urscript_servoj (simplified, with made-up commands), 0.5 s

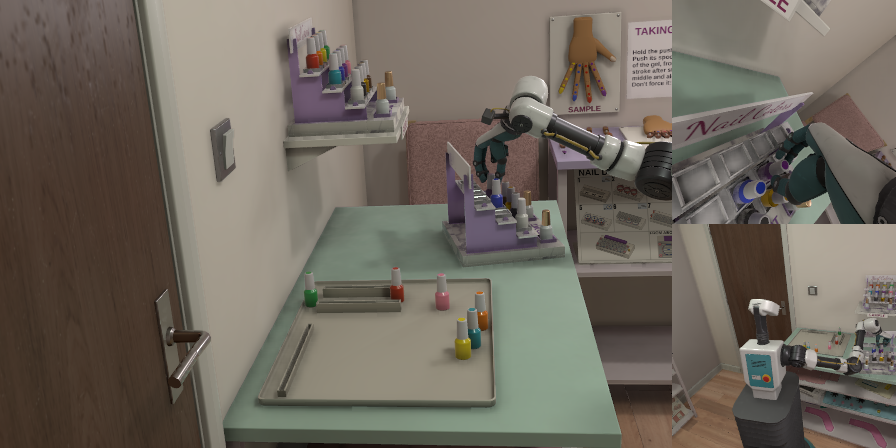R joints 41 56 81 23 -92 41, 488 -660 154, 0 -1 -100, 53 -85 1, 22, tips 15 29 124, 24 65 125, 6 65 125, -10 41 59, -22 40 54. Torso joints 248. Base. Camera 832 1219 691, 1 -95 -31, -100 2 -8
servoj([0.7208, 0.9746, 1.4056, 0.4074, -1.5988, 0.7207])
rq_move(198)
set_thumb([0.015, 0.029, 0.124])
set_index([0.024, 0.065, 0.125])
set_middle([0.006, 0.065, 0.125])
set_ring([-0.010, 0.041, 0.059])
set_little([-0.022, 0.040, 0.054])
set_torso([0.248])
set_base([0.000, 0.000, 0.0000])

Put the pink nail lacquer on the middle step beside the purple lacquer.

servoj([0.7287, 0.9747, 1.5936, 0.3860, -1.7012, 0.8143])
rq_move(196)
set_thumb([0.015, 0.028, 0.125])
set_index([0.024, 0.066, 0.125])
set_ring([-0.010, 0.040, 0.065])
set_little([-0.021, 0.040, 0.058])
set_base([0.000, 0.000, -0.0002])
